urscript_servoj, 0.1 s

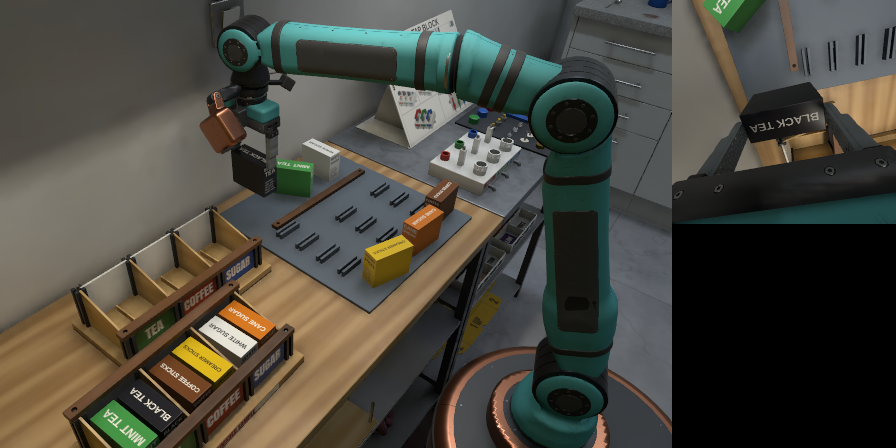R joints -19 12 83 0 85 -73, 741 234 201, 0 -1 -100, -100 -3 0, 91. Camera 20 881 780, 48 -62 -62, -77 -64 5
servoj([-0.3343, 0.2064, 1.4543, -0.0069, 1.4787, -1.2656])
rq_move(45)

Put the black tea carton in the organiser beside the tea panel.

servoj([-0.4400, 0.2423, 1.4042, 0.0006, 1.4939, -1.1654])
rq_move(49)
